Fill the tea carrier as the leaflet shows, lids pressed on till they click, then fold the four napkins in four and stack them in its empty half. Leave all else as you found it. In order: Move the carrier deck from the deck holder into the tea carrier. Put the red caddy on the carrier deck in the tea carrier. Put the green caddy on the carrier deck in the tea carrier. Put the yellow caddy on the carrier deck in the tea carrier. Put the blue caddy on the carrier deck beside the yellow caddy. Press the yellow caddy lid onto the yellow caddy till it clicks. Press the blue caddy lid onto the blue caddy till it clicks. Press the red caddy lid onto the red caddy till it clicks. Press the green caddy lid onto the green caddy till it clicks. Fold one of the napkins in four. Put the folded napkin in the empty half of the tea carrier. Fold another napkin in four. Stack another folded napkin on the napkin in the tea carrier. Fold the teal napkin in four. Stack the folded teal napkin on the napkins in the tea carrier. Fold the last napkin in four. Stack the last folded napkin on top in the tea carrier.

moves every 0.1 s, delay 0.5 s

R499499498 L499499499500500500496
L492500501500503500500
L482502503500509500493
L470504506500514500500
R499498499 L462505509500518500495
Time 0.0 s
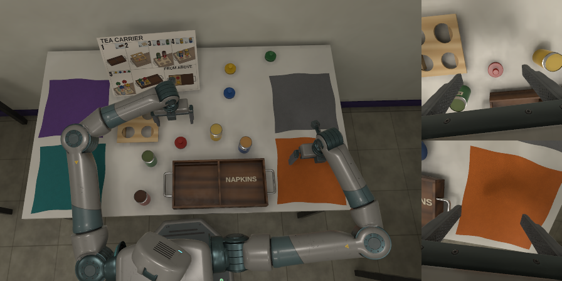C571 R604822334500600500600500507128e629764253 L467816376500600500600500507128e392761338

L458506510500521500500
L457507510500522500495
L457507510500522500500
L457506511500522500495e471508493
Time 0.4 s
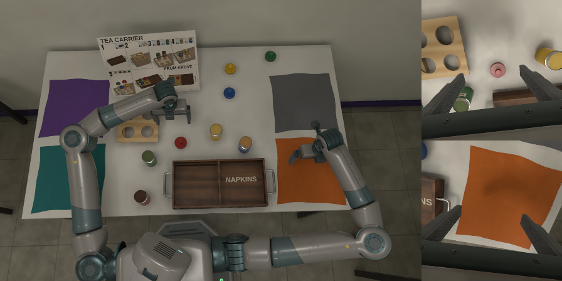C571 R604822334500600500600500507128e629764253 L465816376500600500600500502118e390761338

L456506511500522500500
L456506511500521500494
L456507510500521500500
L456507510500521500496
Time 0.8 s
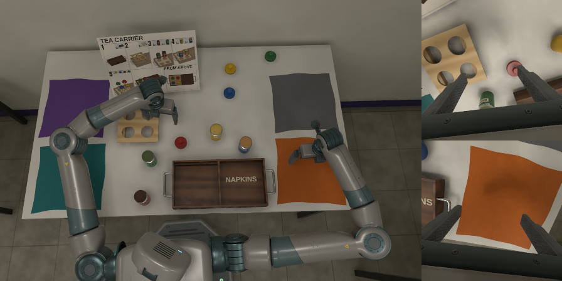C571 R604822334500600500600500507128e629764253 L452819380500600500598500480108e381765337

L457511510501522500500
L458517510501521500500
L466526508500517500500
L477533505500511501500
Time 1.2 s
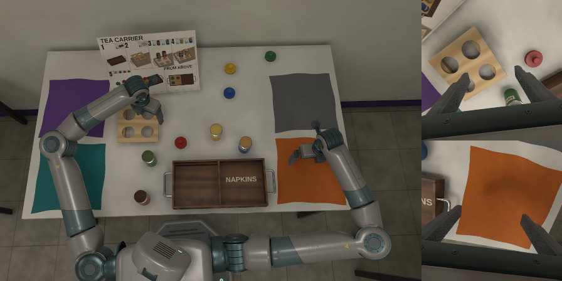C571 R604822334500600500600500507128e629764253 L438821384500600500590500457097e371768335

L487535503500506501500e491518498
L494534500
L497525499
hold
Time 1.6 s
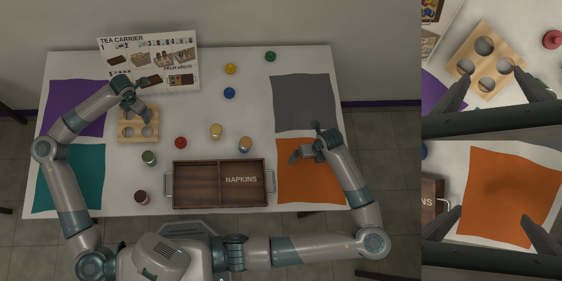C571 R604822334500600500600500507128e629764253 L425825387500600500577500437093e362772332

L499506499
hold
hold
hold
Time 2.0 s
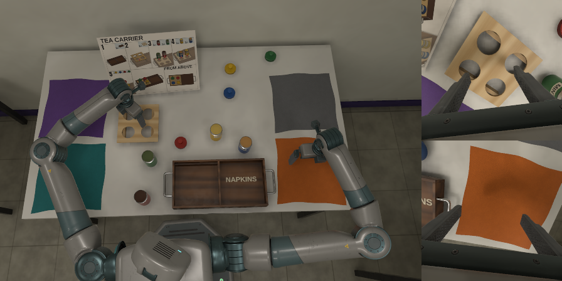C571 R604822334500600500600500507128e629764253 L420836389500600500572500431093e358778331

hold
hold
hold
L498498498
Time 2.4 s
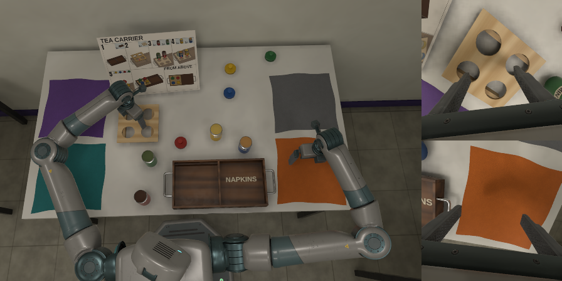C571 R604822334500600500600500507128e629764253 L420839389499600500572500431093e358780332

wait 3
L500500499500500500497
L500505498
L501511498
L501517498
L501520498
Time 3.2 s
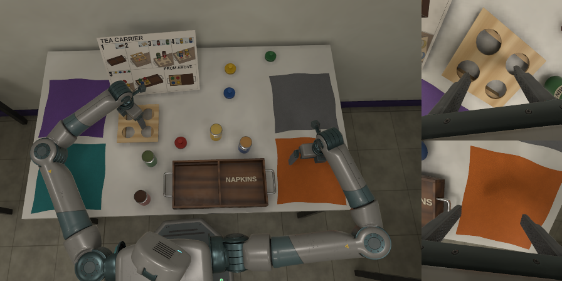C571 R604822334500600500600500507128e629764253 L420839389499600500572500431093e358780331

L501521498
L500520498
L499519499
L499517499
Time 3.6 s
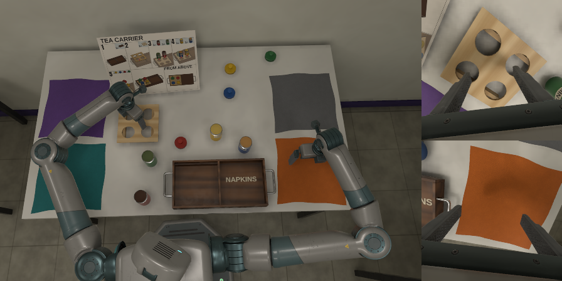C571 R604822334500600500600500507128e629764253 L420841388499600500572500431090e358781331

L499512499
hold
hold
hold
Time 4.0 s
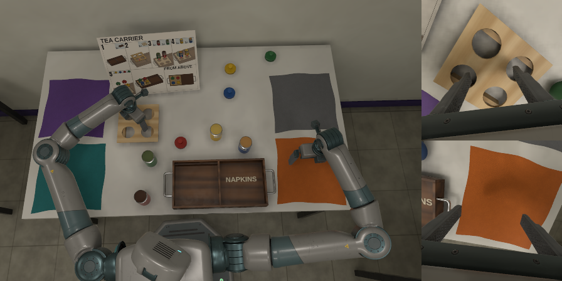C571 R604822334500600500600500507128e629764253 L421848388499600499572500431090e358784332

hold
L499499499501501499460
hold
hold
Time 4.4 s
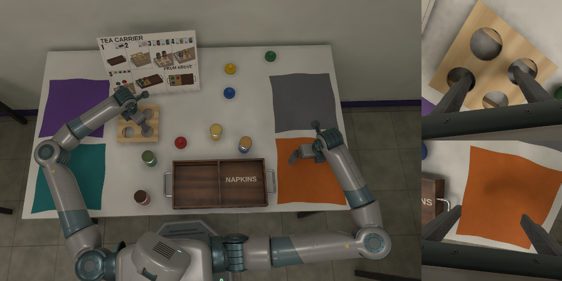C571 R604822334500600500600500507128e629764253 L421852388499600499572500431090e357787332

L499499499500500500500
hold
hold
L500489499
L500478499e502486500
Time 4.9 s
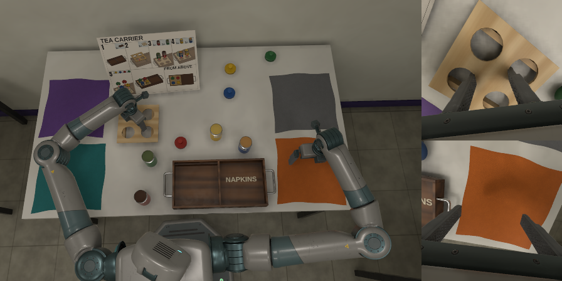C571 R604822334500600500600500507128e629764253 L421852388500600500572500430064e357787331

L500466499
L500460498
L501456497
L504455494
L512457486
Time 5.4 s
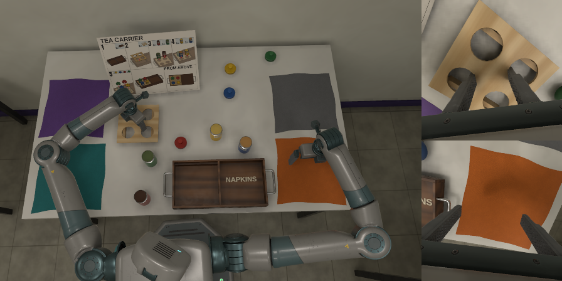C571 R604822334500600500600500507128e629764253 L421851388500600500572500430064e357787331

L521464476
L531475465e508485501
L537486458e511488503
L542493454e513491504
